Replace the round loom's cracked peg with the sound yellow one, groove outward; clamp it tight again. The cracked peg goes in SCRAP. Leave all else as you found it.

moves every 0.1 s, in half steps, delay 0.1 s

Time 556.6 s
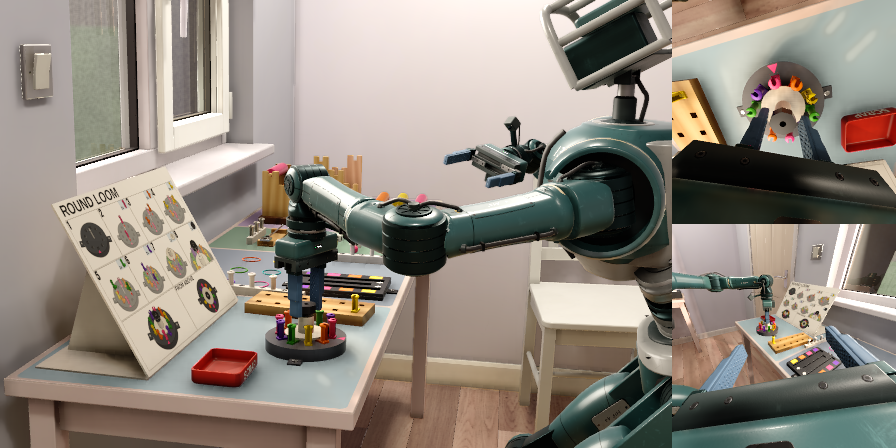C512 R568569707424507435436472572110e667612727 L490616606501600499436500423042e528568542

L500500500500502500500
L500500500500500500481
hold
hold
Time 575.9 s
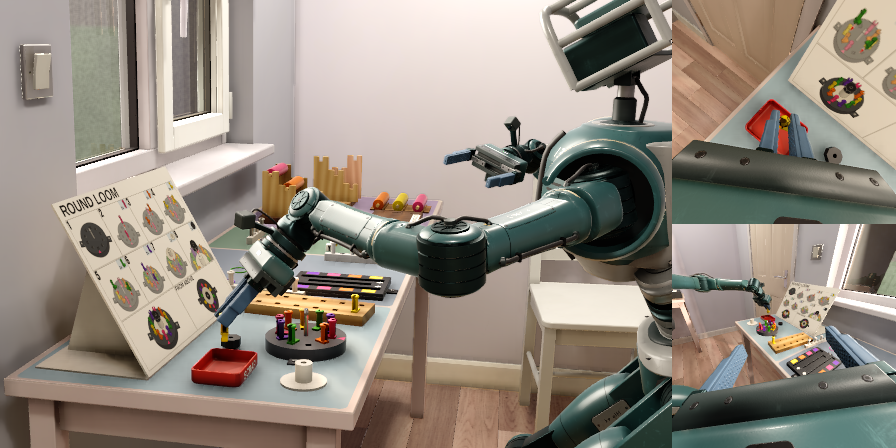C512 R568569707424507435436472572110e667612728 L457611574437575480471501596014e538571525

L500514500
L502506501
hold
L500500500
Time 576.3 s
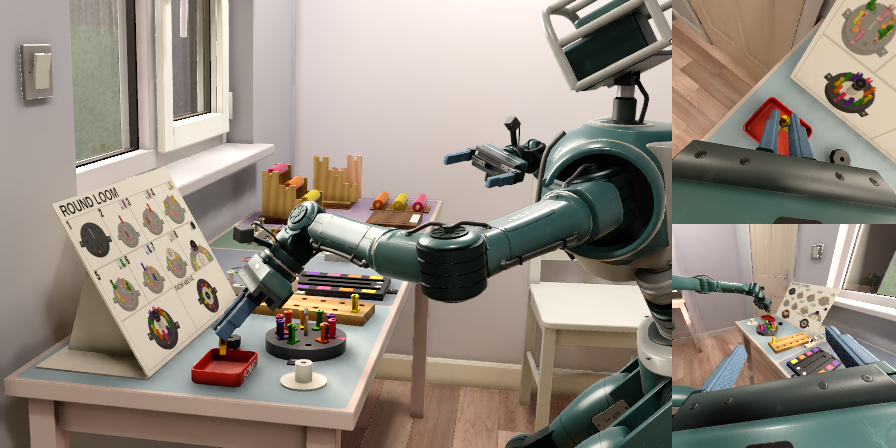C512 R568569707424507435436472572110e667612728 L457615574437575480471501596014e538572525

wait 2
L500500500
L500504500
L500510500
L500512500
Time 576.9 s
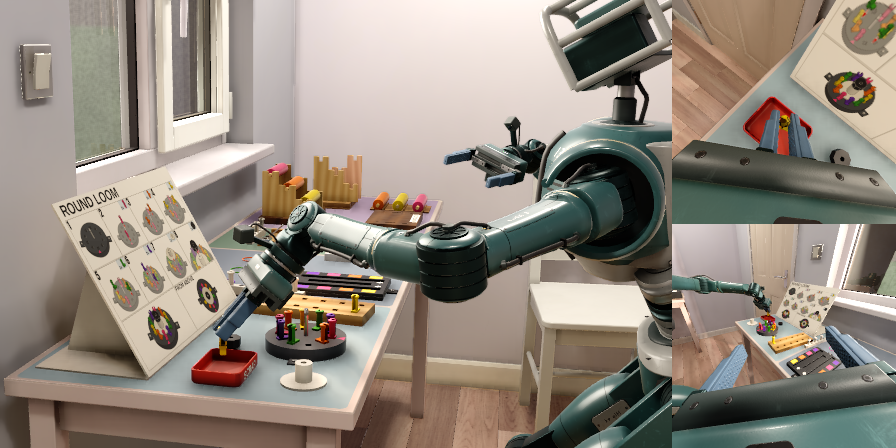C512 R568569707424507435436472572110e667612728 L457616573437575480471501596014e538572525

L500510500
L500510500
L500512500
L500512500
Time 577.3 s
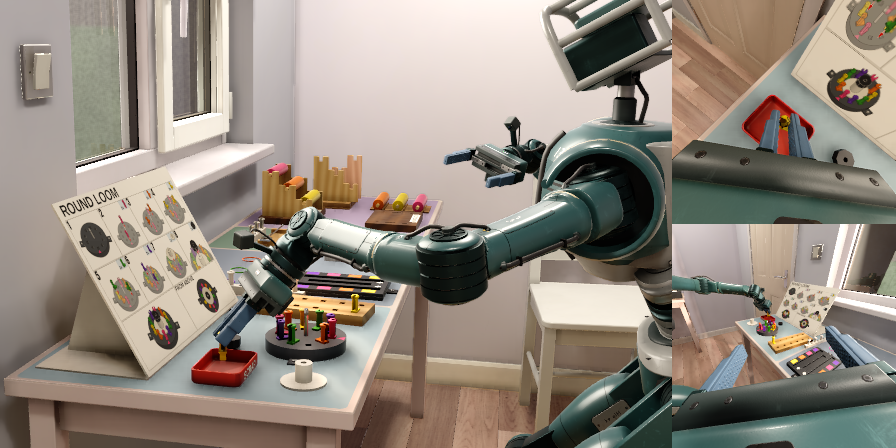C512 R568569707424507435436472572110e667612728 L457618574437575480471501596014e538573525

L500510500
L500510500
L500512500
L500512500
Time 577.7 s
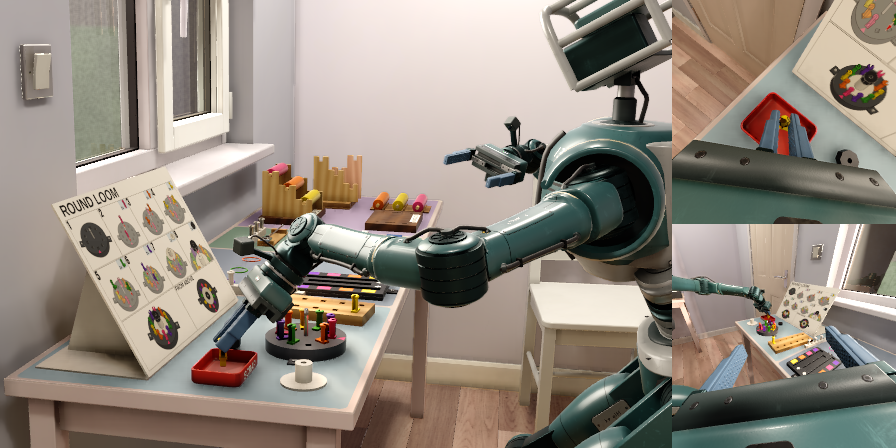C512 R568569707424507435436472572110e667612728 L457620573437575480471501596014e538574525

L500510500
L500510500
L500510500
hold
